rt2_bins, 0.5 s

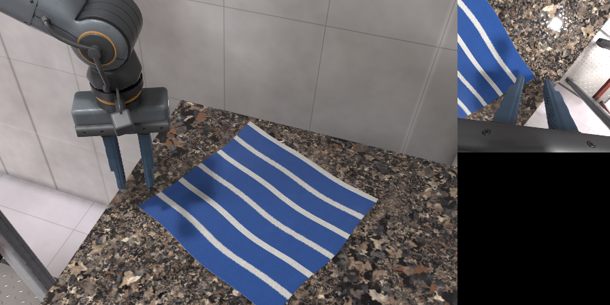R 542 123 999, -1 0 -100, -90 -44 0, 33. Camera 871 -330 1601, -25 66 -71, 94 35 0

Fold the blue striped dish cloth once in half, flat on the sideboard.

0 130 126 123 127 129 123 189
